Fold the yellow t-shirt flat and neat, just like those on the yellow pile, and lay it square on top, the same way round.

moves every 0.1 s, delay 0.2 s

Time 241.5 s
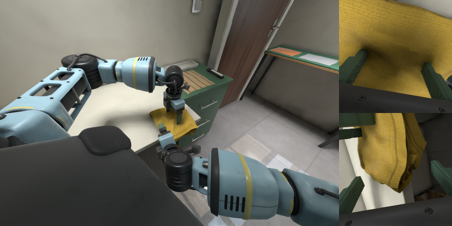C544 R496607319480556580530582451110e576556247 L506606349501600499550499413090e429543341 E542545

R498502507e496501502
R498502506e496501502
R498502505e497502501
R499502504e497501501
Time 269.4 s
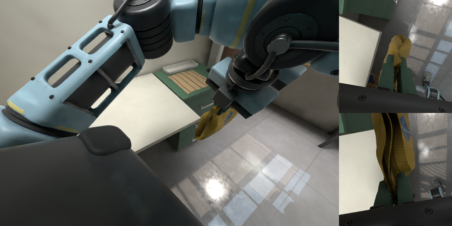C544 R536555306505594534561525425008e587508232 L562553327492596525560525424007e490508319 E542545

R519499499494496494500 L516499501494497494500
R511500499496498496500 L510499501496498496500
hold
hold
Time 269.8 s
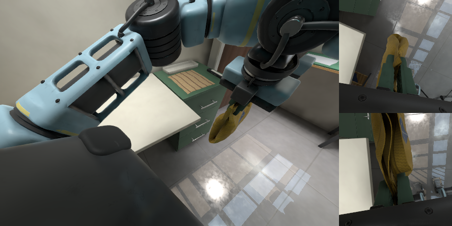C545 R546554305512596525567510427008e587507231 L570552327500599513566510426007e495512317 E542545

hold
hold
hold
hold
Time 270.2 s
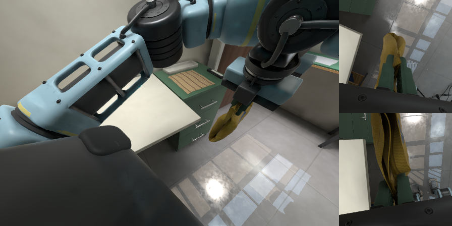C544 R547554305513596523568508427008e587507231 L571552328501599512567508426007e495512317 E542545

hold
hold
hold
hold
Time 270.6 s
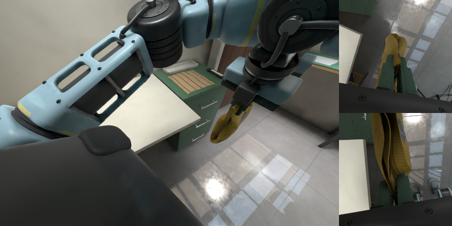C545 R547554305513596524568508427008e587507231 L571552328501599512567508426007e495512317 E542545

hold
hold
hold
hold
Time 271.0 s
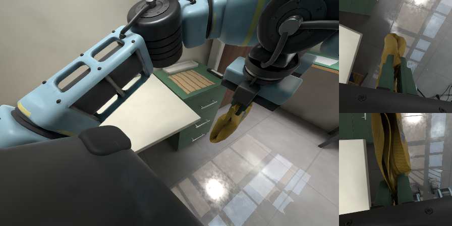C545 R547554305513596524568508427008e587507231 L571552328501599512567509426007e495512317 E542545

hold
hold
hold
hold
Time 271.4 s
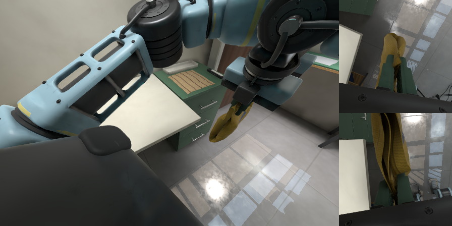C545 R547554305513596524568508427008e587507231 L571552328501599512567509426007e495512317 E542545

hold
hold
hold
hold
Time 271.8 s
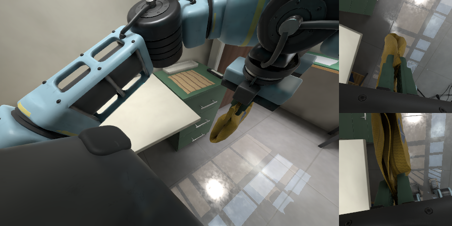C545 R547554305513596524568508427008e587507231 L571552328501599512567509426007e495512317 E542545

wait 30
R501499500
R505499498498498498500 L504500499498498498500
R510499496496497496500 L508499498496496496500
R513498496494496494500 L509498498494495494500
R515498495494495493500 L510498499494495494500
R515498494494494493500 L511498499494494493500
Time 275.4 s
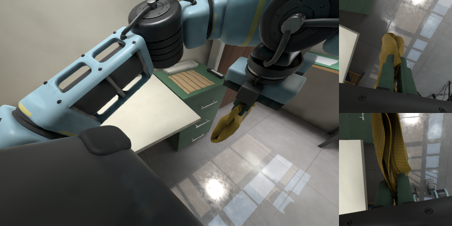C544 R549554304515597521570505428008e587506231 L573552327503599510569505428007e496513317 E542545

R517497494493494493500 L513498498493494492500
R519497494493494492500 L513497499493494492500
R519498494493493491500 L512498499493493491500
R520497494493492490500 L512497499493492490500
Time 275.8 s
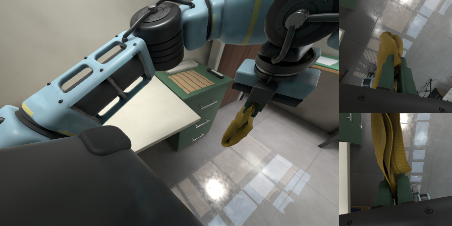C544 R556553302524596513575491435007e586505231 L578551327513599501575490434007e496514318 E542545

R520497494493492489500 L512497499493491490500
R520497494493492489500 L513497500493491490500
R520497495493491489500 L513497501493492489500
R521497497493491489500 L511497502493491488500e488501511
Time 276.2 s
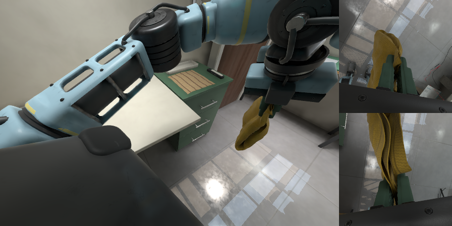C545 R565552299536593507579473445007e586504230 L583550326527596493579474445007e494516320 E542545

R520496498494491488500 L510496502493490488500e488501511
R519496499495490488500 L509496503494490488500e487505512
R519497500495490488500 L509497504495490488500
R518497502495490488500 L507497506495490488500
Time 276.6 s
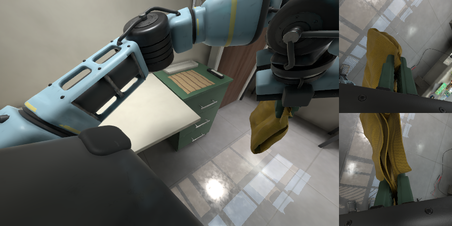C544 R574550297550586504580455460007e586502229 L588549327544589488580455460007e490517324 E542545

R517497503495490488500 L506498507496490488500
R516497504496490488500 L505497508496489488500
R516497504497489488500 L505497508497489488500
R515496505498489488500 L504497508498490489500
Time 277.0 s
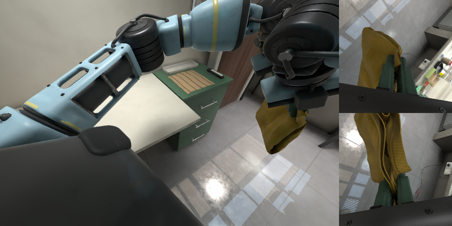C545 R582549298564577507575439476007e585500228 L592548329561579490575439475007e483520329 E542545

R515497505498490488500 L504497507498490489500
R515497505498490489500 L503497507498490489500
R514497505499490490500 L503497506499490489500
R514497505500490490500 L503497505499490490500
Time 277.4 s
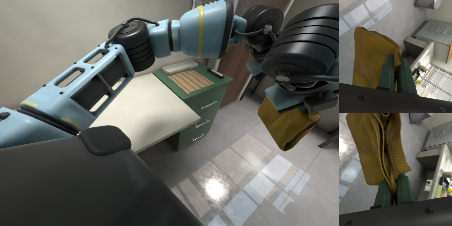C544 R589548300575564515566426490007e586499227 L594546333574567499566426489007e477522333 E542545

R513497505500490490500 L502497505499490491500
R513498504500490491500 L502497505500490491500
R512498504500491492500 L502498504500491492500
R511498504500492493500 L502498503500492492500
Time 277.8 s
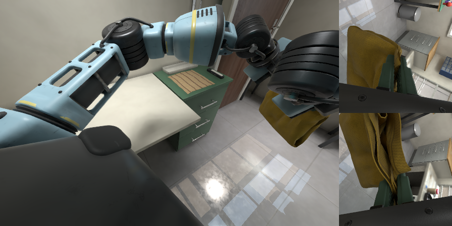C544 R595547303581553527555416500007e588498224 L595545335583555510555417499007e473521335 E542545

R510498504500492493500 L501499503500492493500
R508498504501493494500e509505494 L501499503501493494500
R507498503501494495500e510508495 L501498503501494495500
R505499502e506505497
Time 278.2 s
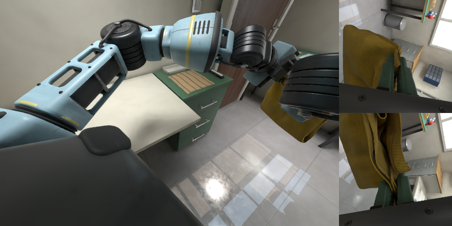C545 R600546304582544537545411506007e591497220 L595544337587545521545411505007e471522335 E542545

R501500501500499498500e502502500
Re500500501 L500499500500500499500
hold
hold
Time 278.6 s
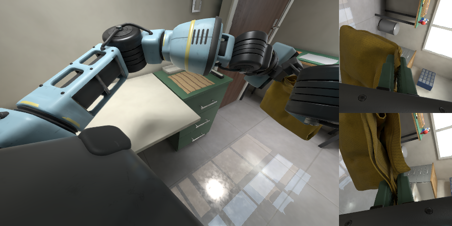C545 R602545305582539542540409508007e594499219 L596544338587541526541409506007e472524336 E542545

hold
hold
hold
hold
hold
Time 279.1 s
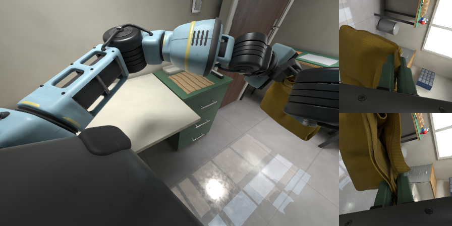C545 R602546305582539542540409508007e594500219 L596544338588540526540409506007e472524336 E542545

E498500
E481500
E452500
E418500
E395500
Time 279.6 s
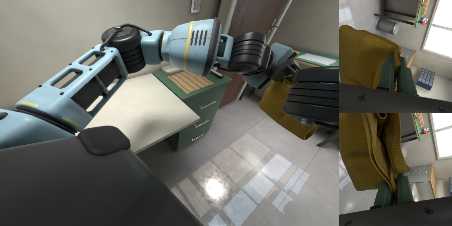C545 R601546307581539543540409508007e594500221 L594544339587540528540409507007e470524335 E541545

E389500
E403500
E434500
hold
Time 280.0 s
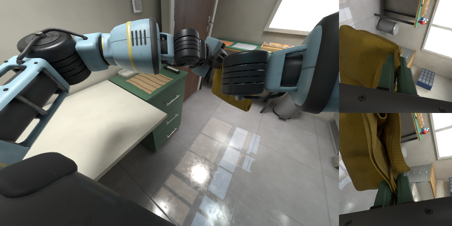C545 R562546340558539571533409523007e589500257 L544544367570540559534409522007e431524315 E518545

hold
hold
hold
hold
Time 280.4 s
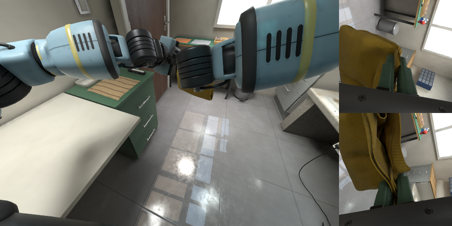C545 R536546351540539583527409530007e581500277 L511544373555540573528409529007e413524297 E505545

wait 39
B500500501
B503502510
B507505526
B512507543
B516510555
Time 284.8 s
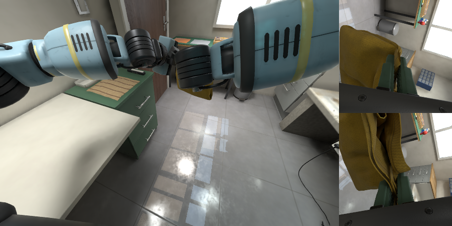C544 R535546351540539583527409530007e580500277 L511544373554540574528409529007e413524297 E505545

B517511561
B517511561
B515510554
B511507542
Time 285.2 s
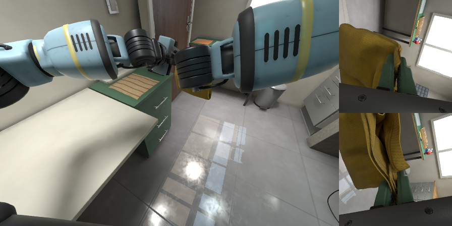C545 R535546351540539583527409530007e580499277 L511544373554540574528409529007e413524296 E505545

B507504525
B502501510
B499500507
R501499499 B499501514
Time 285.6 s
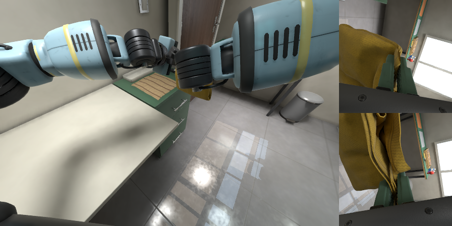C545 R535546351540539583527409530007e581499276 L511544373555540573528409529007e413524296 E505545

B500502525
B500503536
B499503545
B499503552
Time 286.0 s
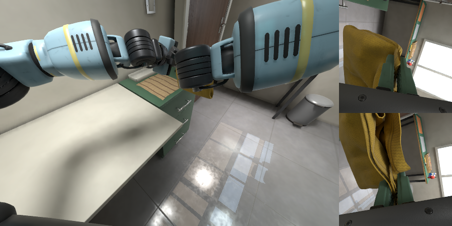C544 R535546351540539583527409530007e580500277 L511544373554540574528409529007e413524297 E505545

B499503558
B499504565
B499505571
B499505574
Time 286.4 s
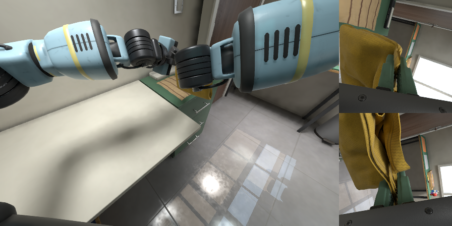C544 R535546351540539583527409530007e580500277 L511544373554540574528409529007e413524297 E505545

B498505576
B498505578
B499505580
L500500500499499500500 B499505579
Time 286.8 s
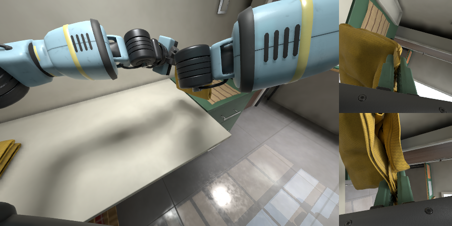C545 R535546351540539583527409530007e581499277 L511544373554540574528409529007e413524296 E505545

B498505577
B498504574
B499504570
B499504565
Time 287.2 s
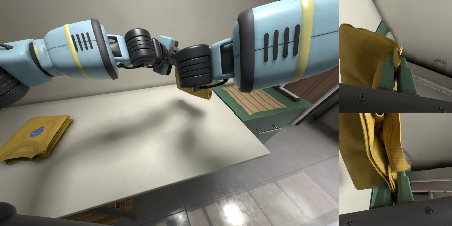C545 R535546351540539583527409530007e580499277 L511544373554541574528409530007e413524296 E505545

B499504557
B499503551
B499503544
B499502535
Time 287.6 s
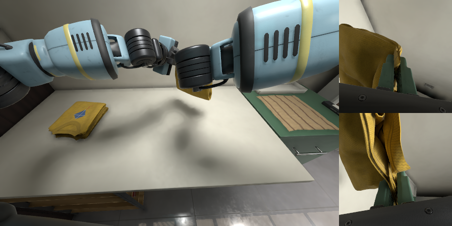C545 R535546351540539583527408530007e581499277 L511544373554541574528409530007e413524296 E505545

B500502525
B500501516
B500500508
L500500500 B500501508
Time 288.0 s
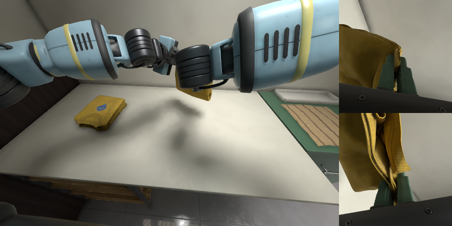C544 R535546351540539583527408530007e581500277 L511544373554541574528409530007e413524297 E505545

B501502518
B501503534
B501505547
B501506558
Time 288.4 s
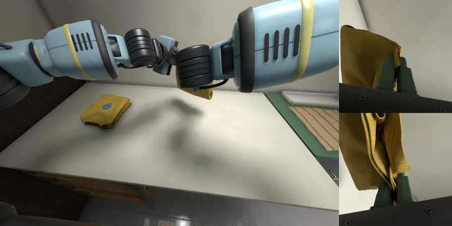C544 R535546351540539583527408530007e580500277 L511544373554541574528409530007e413524297 E505545

B501507566
B501507570
B501507571
B502507569
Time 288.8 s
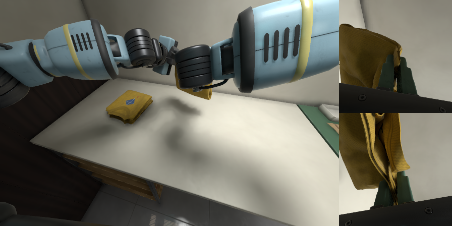C545 R535546351540539583527408530007e580499277 L511544373554541574528409530007e413524296 E505545

B502506564
B501506556
B501505546
B500503532
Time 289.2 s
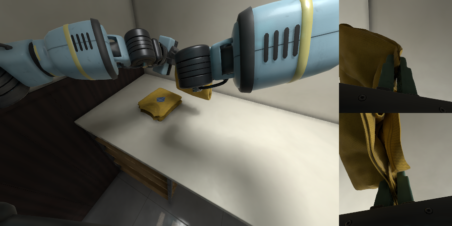C545 R535546351540539583527408530007e581499277 L511544373554541574528409530007e413524296 E505545

B500501518
hold
hold
hold
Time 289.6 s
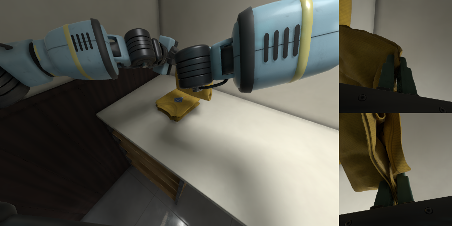C545 R535546351540539583527408530007e581499277 L511544373554541574528409530007e413524297 E505545

hold
hold
hold
hold
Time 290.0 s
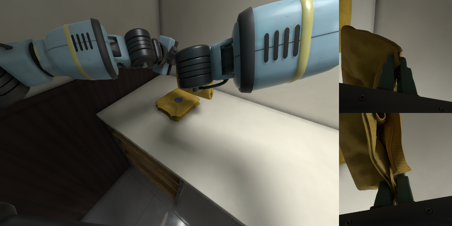C545 R535546351540539583527408530007e581499277 L511544373554541574528409530007e413524296 E505545

hold
hold
hold
hold
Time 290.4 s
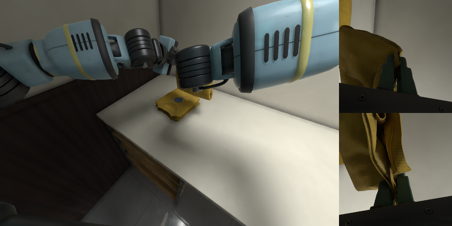C545 R535546351540539583527408530007e581499277 L511544373554541574528409530007e413524296 E505545

hold
hold
hold
hold
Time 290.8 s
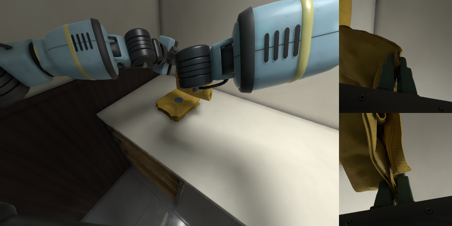C545 R535546351540539583527408530007e581499277 L511544373554541574528409530007e413524296 E505545

hold
hold
hold
hold
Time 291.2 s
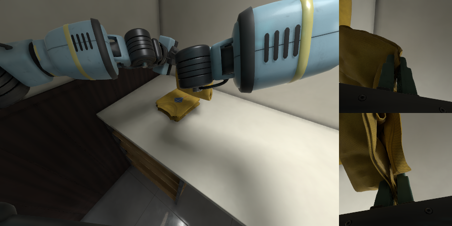C545 R535546351540539583527408530007e581499277 L511544373554541574528409530007e413524296 E505545

hold
hold
hold
hold
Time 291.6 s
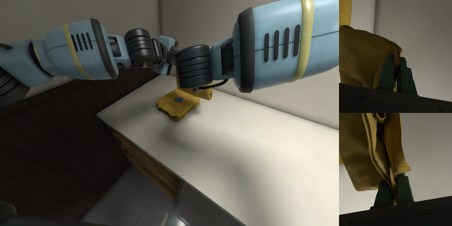C545 R535546351540539583527408530007e581499277 L511544373554541574528409530007e413524296 E505545

hold
hold
R498500506 L498500506
R496500512 L496501512
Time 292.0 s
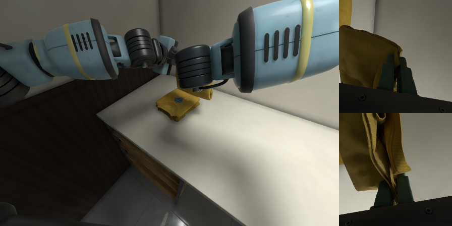C545 R535546351540539583527408530007e581499277 L511544373554541574528409530007e413524296 E505545

R495502517 L495502517
R495502519 L495502519500500499500
R496502520 L496502521
R496503521501500499500 L498503522501500499500e509500502
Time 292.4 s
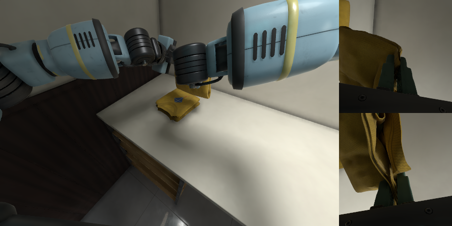C545 R534546356540539583527408530007e578501278 L509544378554541574528409530007e414525297 E505545

R499504521 L500504521e512501503
R501505521 L501505521e513504503
R503506520 L503507520500500499500
R504506519501499499500 L505506519
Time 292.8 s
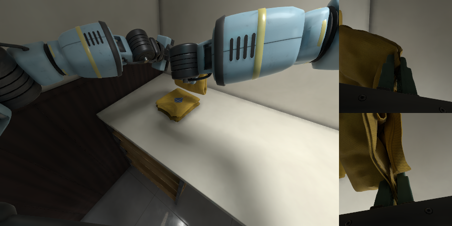C544 R533547365541538583526408529007e574504281 L508545387555539574527408529007e418526298 E505545

R506508517 L505509517501500499500
R506510515 L506509515
R506509513 L506509513
R505507510 L506507511
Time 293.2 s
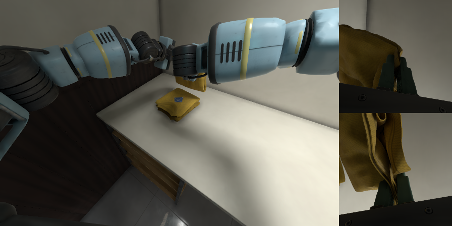C545 R535550373541537584526408528007e572508283 L510548395555538574526408528007e425529300 E505545

R503504505500500499500
R501501502 L501501502
R500500500
hold
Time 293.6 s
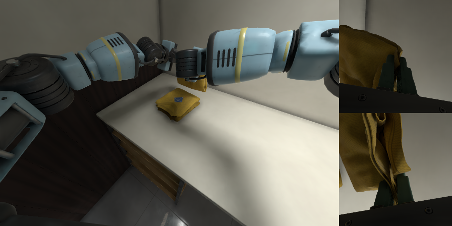C545 R537553378541537584525407528007e571511284 L512552399555538574526408528007e431532301 E505545

hold
hold
R501500499
L500500500500500499500
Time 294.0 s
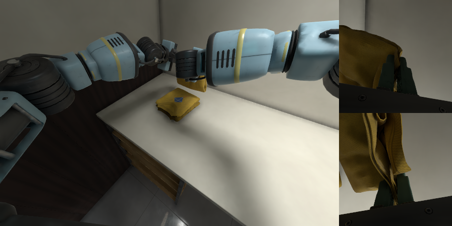C545 R537553378541536584525407528007e571512284 L512551400555538574526408528007e431532301 E505545

hold
hold
hold
hold
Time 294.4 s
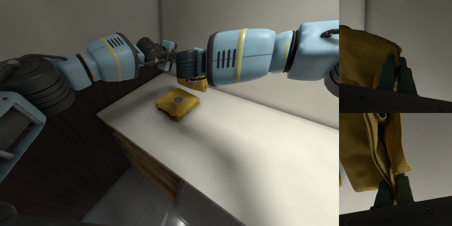C545 R537553377541536584525407528007e571512284 L512551400556537574526407527007e431532301 E505545

hold
hold
hold
hold
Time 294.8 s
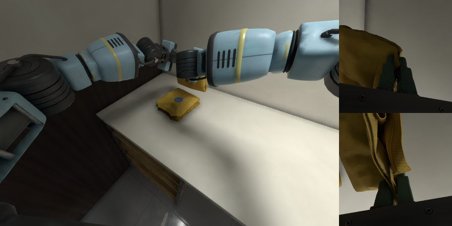C545 R537553377541536584525407528007e572512284 L512551400556537574526407527007e431532301 E505545

R499503500 L499503500
R498506500 L498506500
R498510501 L497510500
R497511501 L497511500
R497512500 L498511500
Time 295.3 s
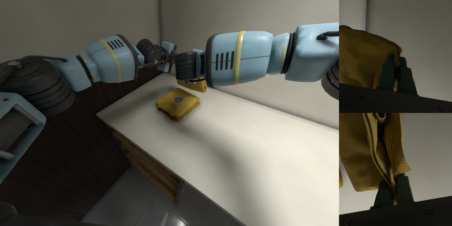C545 R537555378541536584525407528007e571512285 L512553400556537574526407527007e431533301 E505545

R497511500 L498510500
R497510500501500501500 L498510500e499501500
R498508500 L498508500
R499505500 L499504500
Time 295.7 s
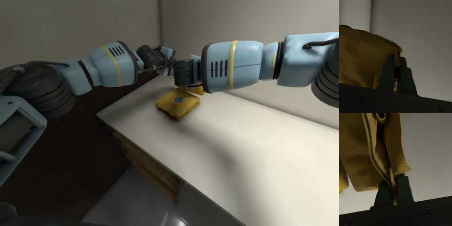C545 R535560378541536584525407528007e570515286 L511558400556537574526407527007e429535301 E505545

hold
hold
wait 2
R499502499 L499503499
R498506497499499499500 L497506497
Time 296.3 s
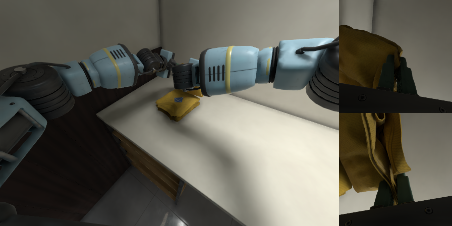C545 R535562378541536584526407527007e569516286 L510560400556537574526407527007e429536301 E505545

R496509496 L496508496
R495508495 L495508495
R494508493 L495508492
R493508491 L493507491
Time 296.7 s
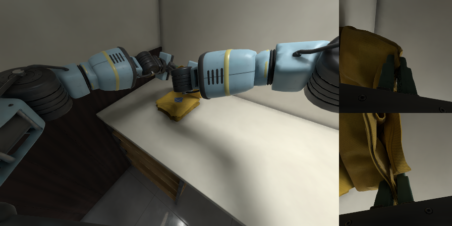C545 R534565377540536584525407528007e569517287 L509563399556537574526407527007e427537301 E505545

R491508490 L492508490
R491508490 L491508490500500500500
R492508490 L492508491
R493509490 L493509491e489505498
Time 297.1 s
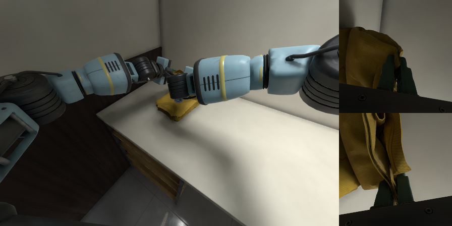C545 R530568373540536584525407528007e567518287 L506566395556537574526407527007e421540300 E505545

R493509491499500500500 L493509491
R493510492 L494509491
R494509493 L494509492
R495508493 L495508493
